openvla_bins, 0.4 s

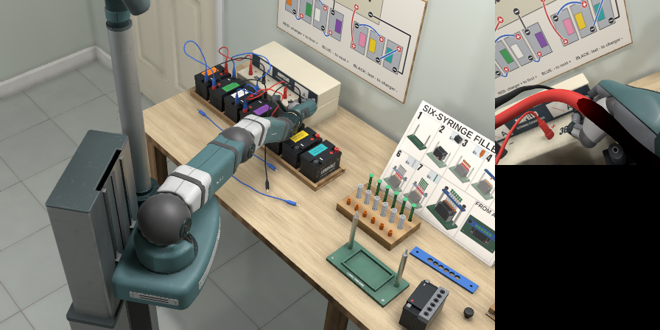R 172 -214 2211, -20 -33 92, 97 -20 14, 0, tips 19 37 105, 18 57 108, 7 45 63. Base. Camera 2226, 2 -73 -68

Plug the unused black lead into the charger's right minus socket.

128 127 127 128 128 128 14 128 121 131 128 135 130 128 128 128 128 128 128
